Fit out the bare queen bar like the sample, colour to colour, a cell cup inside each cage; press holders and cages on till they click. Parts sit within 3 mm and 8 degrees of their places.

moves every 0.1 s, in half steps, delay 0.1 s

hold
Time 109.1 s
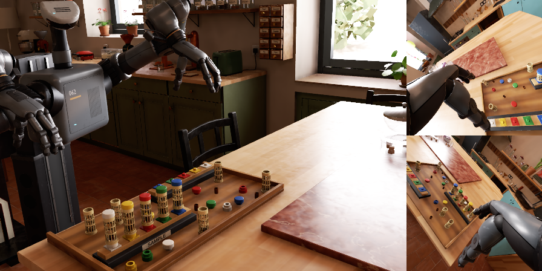C518 R398578476500600499593500463096t517487622i529606624m506607625r482607621e314590508 L491561545500600500407500538096t517513622i529394623m506393625r482393621e463536641

B504500500
B513500500
B519500500
B516500500
hold
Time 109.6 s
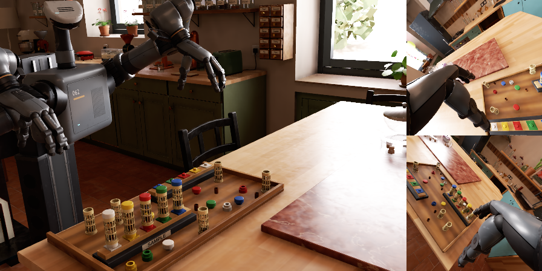C518 R403578474500600499593500463096t517487622i529606624m506607625r482607621e318590506 L496561543500600500407500538096t517513622i529394623m506393625r482393621e467536639

hold
hold
hold
hold
hold
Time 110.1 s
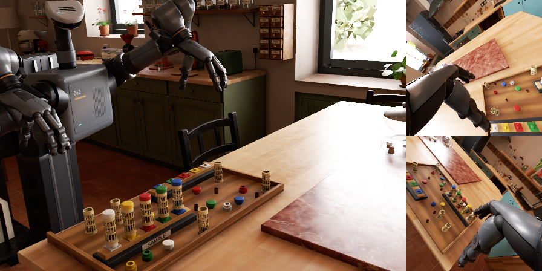C518 R403577475500600499593500463096t517487622i529606623m506607625r482607621e320590506 L496561543500600500407500538096t517513622i529394623m506393625r482393621e469536638

hold
hold
hold
hold
hold
